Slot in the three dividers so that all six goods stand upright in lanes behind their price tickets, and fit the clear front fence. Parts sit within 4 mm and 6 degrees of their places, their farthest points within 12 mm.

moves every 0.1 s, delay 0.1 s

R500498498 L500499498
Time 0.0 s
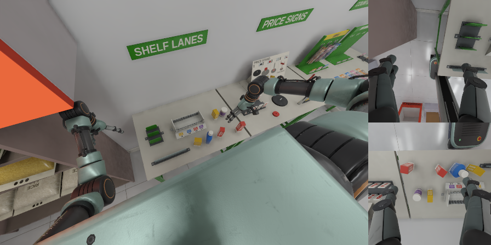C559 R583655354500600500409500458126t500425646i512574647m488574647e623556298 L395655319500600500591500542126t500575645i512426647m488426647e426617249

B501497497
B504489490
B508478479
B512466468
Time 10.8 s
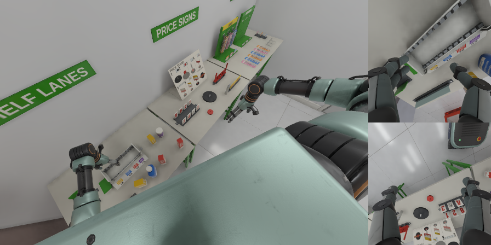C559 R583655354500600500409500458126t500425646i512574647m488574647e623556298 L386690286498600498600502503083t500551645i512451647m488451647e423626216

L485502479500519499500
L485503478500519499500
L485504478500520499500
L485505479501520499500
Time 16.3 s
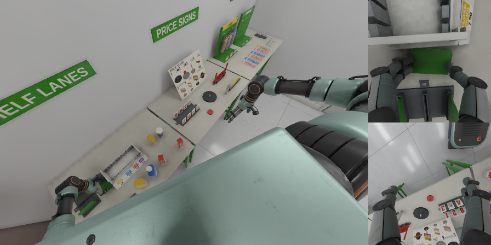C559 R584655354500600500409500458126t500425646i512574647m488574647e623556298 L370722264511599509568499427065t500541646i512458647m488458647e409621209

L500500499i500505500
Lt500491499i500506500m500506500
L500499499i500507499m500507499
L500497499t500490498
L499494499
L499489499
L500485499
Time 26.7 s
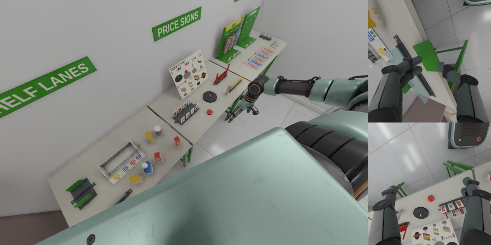C559 R583655354500600500409500458126t500425646i512574647m488574647e623556298 L420718222457581539525553419029t500524646i512477647m488477647e464605158

L501503497509491500500
L502504497509491500500
L502504497510491500500
L502505497511492499500
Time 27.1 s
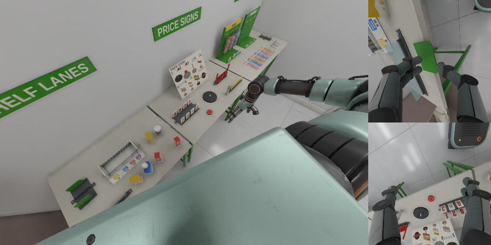C559 R583655354500600500409500458126t500425646i512574647m488574647e623556298 L421720221451576544535563430029t500524646i512477647m488477647e466606160

L502505496511491499500
L503507496513490499500
L505509496514490499500
L506511495512491499500
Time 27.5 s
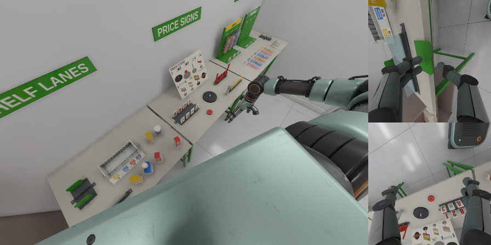C559 R583655354500600500409500458126t500425646i512574647m488574647e623556298 L423723219446568550544573448029t500524646i512477647m488477647e466609164

L505510496509494499500
L502506497
hold
hold
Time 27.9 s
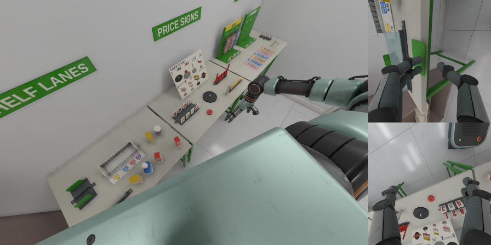C559 R583655354500600500409500458126t500425646i512574647m488574647e623556298 L424725218444564552547577456029t500524646i512477647m488477647e466612167

hold
hold
L495501503
L490501507500499499500
L487501510
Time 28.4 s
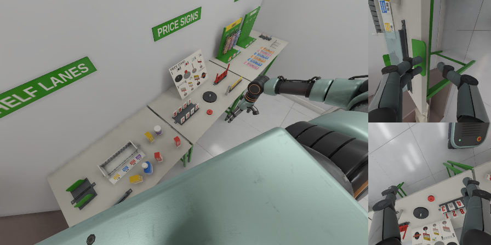C559 R583655354500600500409500458126t500425646i512574647m488574647e622556298 L422726220444564552547577456029t500524646i512477647m488477647e465612167

L487501509
L488501509
L490500508
L493499505
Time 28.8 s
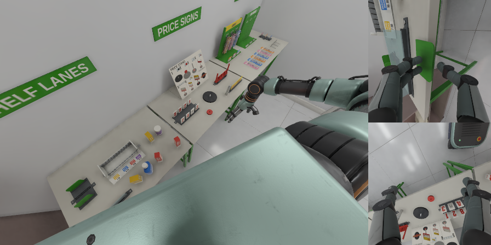C559 R583655354500600500409500458126t500425646i512574647m488574647e623556298 L418726223444565552548576456029t500524646i512477647m488477647e463614168

hold
hold
L500500499t500495500i500505500m500505500
Li500506500
Lt500494500i500506500m500506500
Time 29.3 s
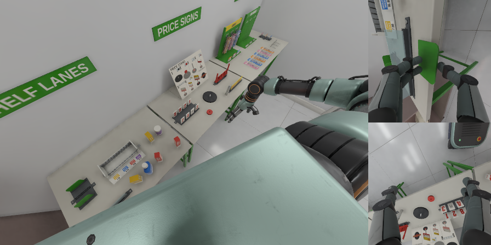C559 R583655354500600500409500458126t500425646i512574647m488574647e623556298 L417726224444565552548576457025t500522646i512479647m488479647e462614168

Lt500494500i500506500m500506500
Lt500495500i500506500m500506500
Lt500494500i500506500m500506500
Lt500494500i500506500m500506500
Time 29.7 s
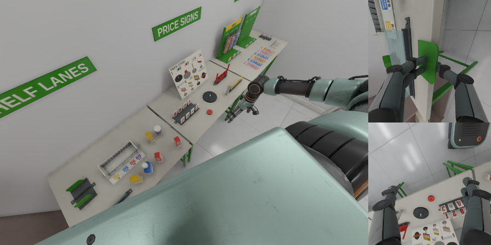C559 R583655354500600500409500458126t500425646i512574647m488574647e623556298 L417726224444565552548576457013t500516646i512485647m488485647e462614168

Lt500499499i500502499m500502499
Lt500496498i500505498m500504498
Lt500492496i500509496m500507496
Lt500489495i500510496m500509496
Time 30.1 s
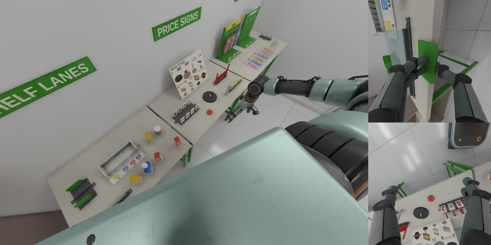C559 R583655354500600500409500458126t500425646i512574647m488574647e623556298 L417726224444564552548577457009t500514645i512487647m488487647e462614168

hold
R499499499 Lt500492497i500510496
Lm500509497
Lt500494498i500511496
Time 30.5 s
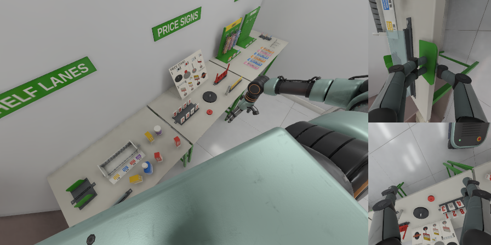C559 R583655354500600500409500458126t500425646i512574647m488574647e622556298 L417725224443564552547577457006t500511644i512487647m488488646e462614168

L499497499
L499492499
L498489500
L497488501t500493497
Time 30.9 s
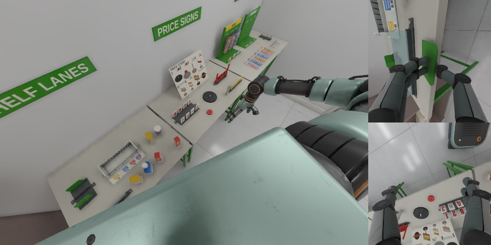C559 R583655354500600500409500458126t500425646i512574647m488574647e623556298 L417723224444564552548576457002t500510644i512491646m488491646e463612166

L497488502t500492497
L496488502
L495488502t500494498m500506497
L496489503i500507497m500507497
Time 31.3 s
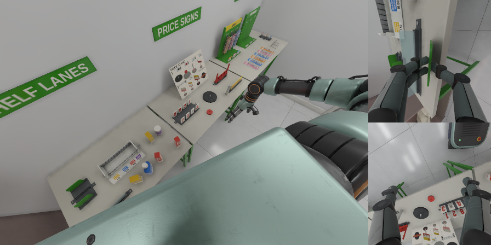C559 R583655354500600500409500458126t500425646i512574647m488574647e623556298 L415718225444565552548576456000t500508643i512492646m488491646e464609162

hold
L499498501
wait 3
L499500499
L498500500
hold
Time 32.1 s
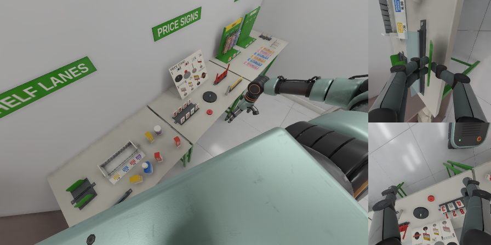C559 R583655354500600500409500458126t500425646i512574647m488574647e623556298 L415716226444565552548576457000t500508644i512492646m488491646e464608162

hold
hold
L499490501t500489495i500513494m500512495
L498480503498501501500t500481490i500519490m500518491
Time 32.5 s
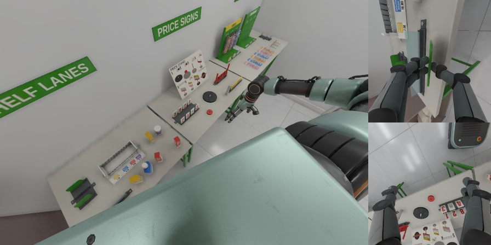C559 R583655354500600500409500458126t500425646i512574647m488574647e623556298 L415716226444565552548576457000t500508644i512492646m488491646e464609162

L496476507496503501500m500518491
L495478512495505501500t500480489m500518491
L494479514494505501500i500519490
L494480515493506501500
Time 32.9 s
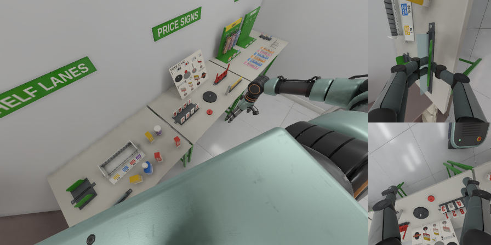C559 R583655354500600500409500458126t500425646i512574647m488574647e622556299 L413706230445567550545574450000t500507643i512492646m488492645e465604157

L494483516493506501500
L494486518493507502500
L494487518493507502500
L493487520492508501500
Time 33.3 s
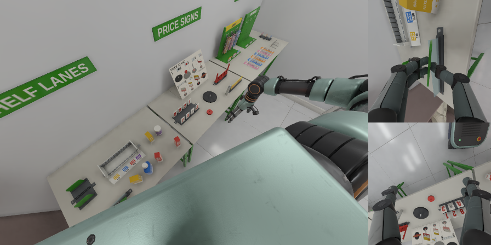C559 R583655354500600500409500458126t500425646i512574647m488574647e623556299 L411700237448571548538569439000t500507643i512492646m488492645e465604157

L492487524490509501500
L491487528488511501500
L491487532487513501500
L491488535486514500500
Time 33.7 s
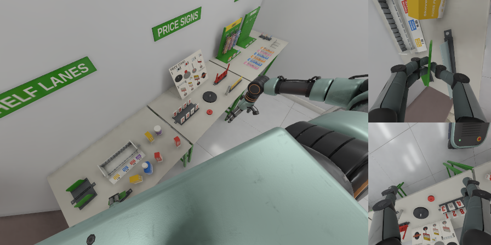C559 R583655354500600500409500458126t500425646i512574647m488574647e623556299 L409695247452576544530561427000t500507643i512492646m488492645e463607160

L492489535486515500500
L492490536487515500500
L492491536487516499500
L491492536487516499500
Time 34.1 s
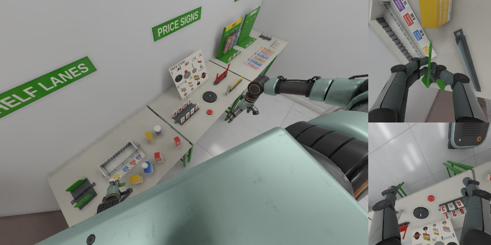C559 R583655354500600500409500458126t500425646i512574647m488574647e623556298 L406690261461584538512545412000t500507643i512492646m488492645e459616170

L491494536487516499500t500481490
L492496536488516498500
L493496536488516498500
L493497535489516497500
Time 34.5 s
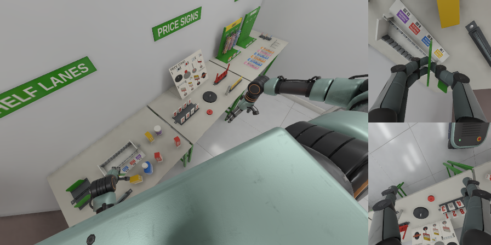C559 R583655354500600500409500458126t500425646i512574647m488574647e623556298 L402688279471591529489526404000t500507643i512492646m488492645e451627192

L494498535489516497500
L494500534489516497500
L494501535490517496500
L494503535490517495500
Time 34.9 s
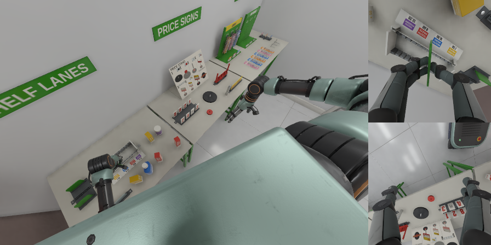C559 R583655354500600500409500458126t500425646i512574647m488574647e623555298 L400688293481596519467512406000t500507643i512492646m488492645e443629212

L495505535490517494500
L496507534491516494500
L496512533492516494500
L496516531493515494500
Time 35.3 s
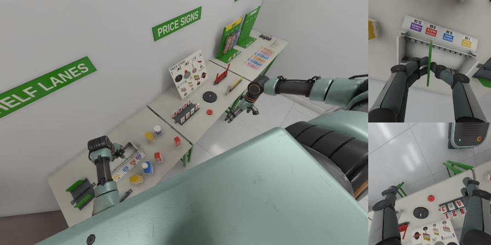C559 R583655354500600500409500458126t500425646i512574647m488574647e623555298 L399691308493599508446503416000t500507643i512492646m488492645e435625234

L498518521495511496500
L499518512497507497500
L500512503
Lt500482490m500519490
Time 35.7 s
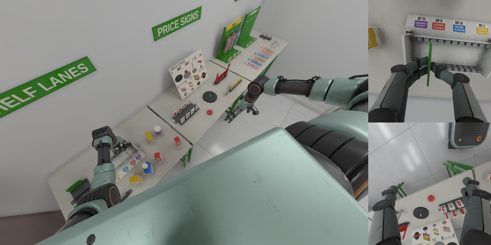C559 R583655354500600500409500458126t500425646i512574647m488574647e623555298 L398699317499600501434500425000t500507643i512492646m488492645e430620245

L500500497500500500500
hold
hold
L500504500501501500500
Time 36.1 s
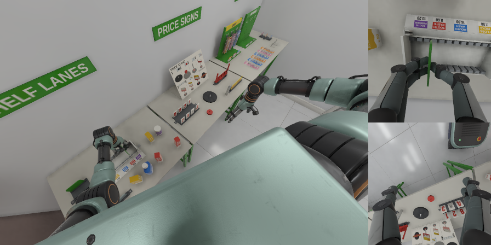C559 R583655354500600500409500458126t500425646i512574647m488574647e623555298 L398699317499600501434500425000t500507643i512492646m488492645e430620245

L500508500
L499511499501501500500
L499512498501501499500
L499514498502500499500
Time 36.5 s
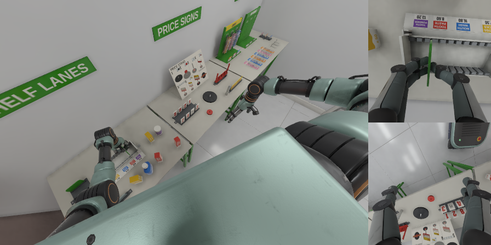C559 R583655354500600500409500458126t500425646i512574647m488574647e623555298 L398703317499600502433501426000t500507643i512492646m488492645e429620246

L498516498502500499500
L497517498501500499500
L498517498
L499512498500500499500
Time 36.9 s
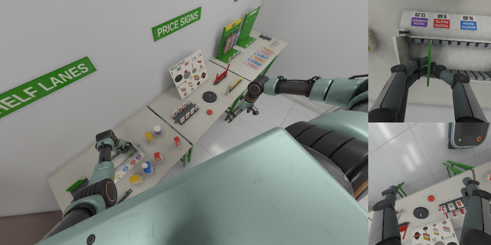C559 R583655354500600500409500458126t500425646i512574647m488574647e622556298 L398708317501600504433504426000t500507643i512492646m488492645e427618249

Lt500480488i500518491m500517492
hold
hold
L500503498t500485492i500514494m500513494
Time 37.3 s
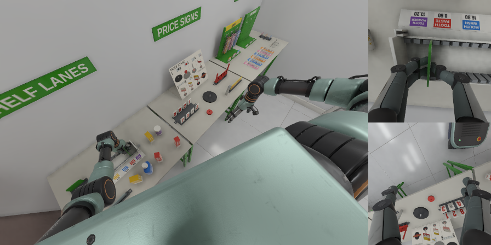C559 R583655354500600500409500458126t500425646i512574647m488574647e622556299 L397709318501600505433504426000t500507643i512492645m488492645e426618249

L500500498t500495498i500505498m500505498
Lt500501500i500499500m500499500
L500499498t500502500i500498500m500498500
L500492498t500503500i500497500m500497500
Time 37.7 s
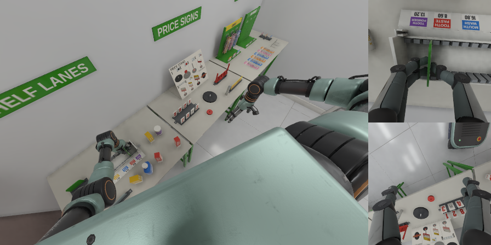C559 R583655354500600500409500458126t500425646i512574647m488574647e623555298 L398709317501600504433504426000t500508643i512491646m488491646e427618248

L500483498t500504500i500497500m500497500
L500472498t500503500
L500467498t500503501i500496500m500497500
L500471499t500504501i500496500m500497500
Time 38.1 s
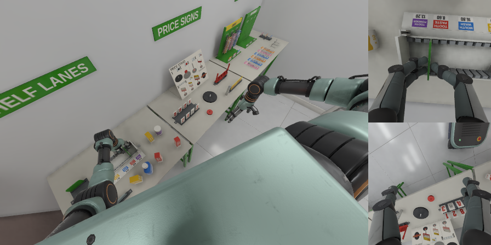C559 R583655354500600500409500458126t500425646i512574647m488574647e623555298 L398703316501600504433504426007t500512643i512488646m488488646e429620244

L500478499t500504502m500497501
L500488499m500497501
L499496499t500502501
hold
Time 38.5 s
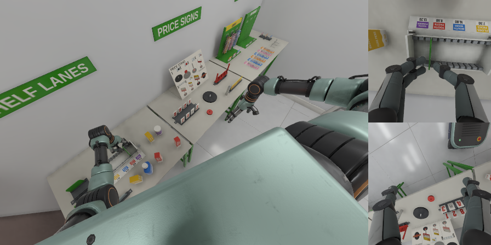C559 R583655354500600500409500458126t500425646i512574647m488574647e623555298 L398693317501600504433504426014t500516645i512484646m488485646e430622242

Lt500501500
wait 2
L500499498
hold
L500499498
hold
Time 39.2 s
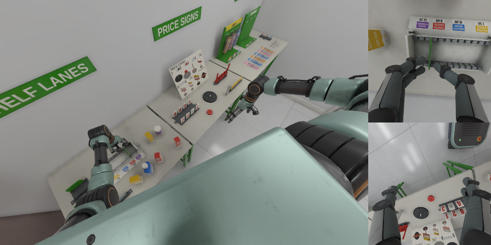C559 R583655354500600500409500458126t500425646i512574647m488574647e623555298 L398693316501600504433504426016t500517645i512484646m488484646e430622242

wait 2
B504500495
B515500483
B529500468
B538499458
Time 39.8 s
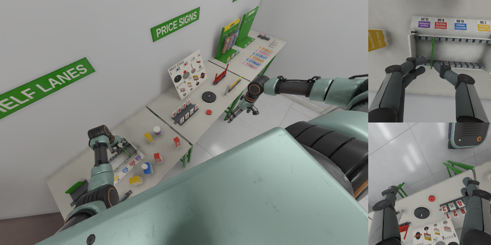C559 R583654355500600500409500458126t500425646i512574647m488574647e622556300 L398693318501600505433504426016t500517645i512484646m488484646e428622248

B538499459
B529500469
B514500485
hold
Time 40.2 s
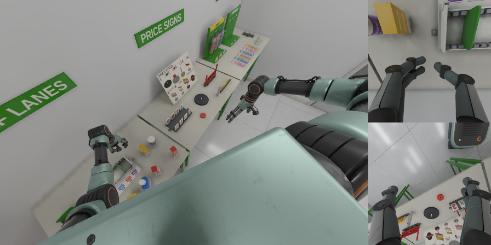C560 R584655353500600499409500458126t500425646i512574647m488574647e624555294 L399694315502600503433503426016t500517645i512484646m488484646e431621239

hold
hold
hold
hold
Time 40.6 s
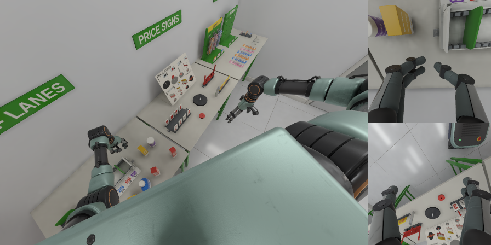C559 R583654355500600500409500458126t500425646i512574647m488574647e622556300 L398693317501600505433504426016t500517645i512484646m488484646e429622244

hold
hold
hold
hold
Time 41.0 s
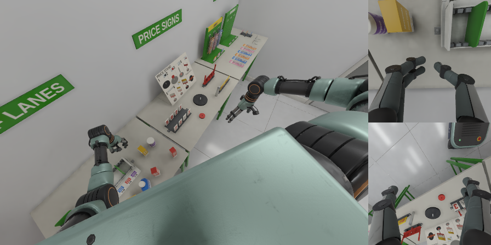C560 R584655354500600499409500458126t500425646i512574647m488574647e623555297 L398693316501600504433504426016t500517645i512484646m488484646e430621241

hold
L497493494500498500500t500501500i500498500m500499500
L494488489500494500500
L491487477500489500500
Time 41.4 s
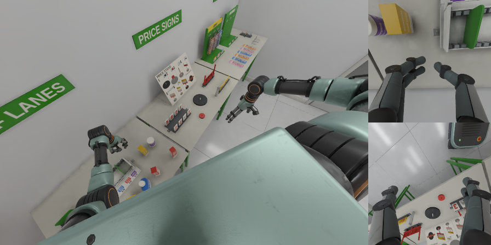C559 R583655354500600500409500458126t500425646i512574647m488574647e623555298 L397691315501600504434504425017t500518645i512484646m488483647e429623240

L488489465500485500500
L485492457500483500500
L484495455500482500500
L483498455500481500500
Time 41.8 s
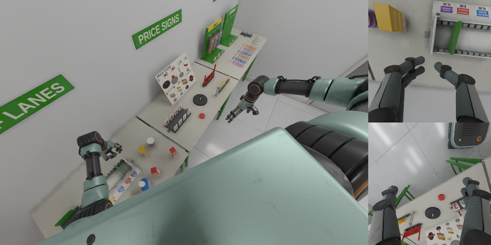C559 R583655354500600500409500458126t500425646i512574647m488574647e623555298 L393687301500600504452504412018t500518645i512482646m488483647e426626224

L483499456500481500500
L484500457500481500500
L484501456500481500500
L484502455500481499500
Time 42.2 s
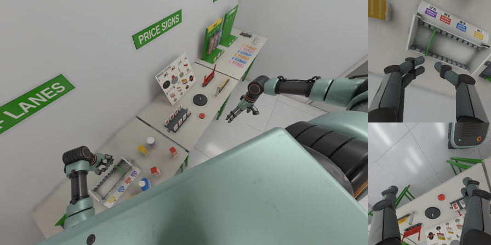C559 R584655354500600500409500458126t500425646i512574647m488574647e623555298 L386687283498600504478504402018t500518645i512482646m488483647e419625206

L484502455500482499500
L483503455500482500500
L483503455500481500500
L484503456501481500500
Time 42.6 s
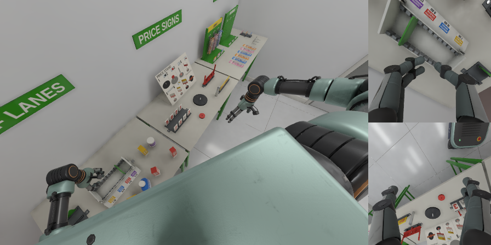C559 R584655354500600500409500458126t500425646i512574647m488574647e623556298 L379689265498600504505504400018t500518645i512482646m488483647e410617188

L484504455501481500500
L484505455501481500500
L484505455501481500500
L484505455500481500500
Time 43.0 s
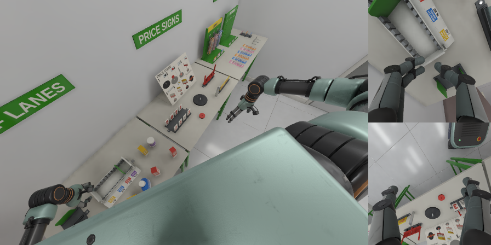C559 R584655354500600500409500458126t500425646i512574647m488574647e623556298 L372691246497600504532505406018t500518645i512482646m488483647e400603172

L484506456500482500500
L484507456501481500500
L485508456501481500500
L484509456501481500500
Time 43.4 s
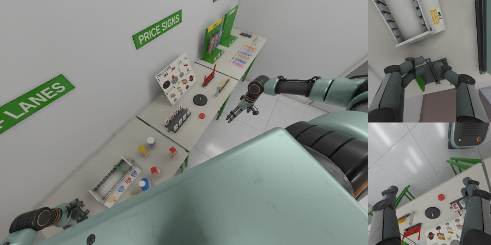C559 R584655354500600500409500458126t500425646i512574647m488574647e623556298 L365693228495600504557506418018t500518645i512482646m488483647e392588165

L485510457501482500500
L485512458501483500500
L487515462501484500500
L491516473500488500500
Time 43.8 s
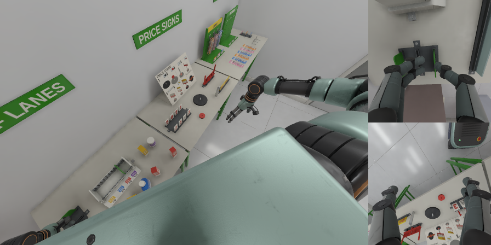C559 R584655354500600500409500458126t500425646i512574647m488574647e623556298 L359698211495600504576507435018t500518645i512482646m488483647e390582162

L495515484500493500500
L498509493
hold
hold
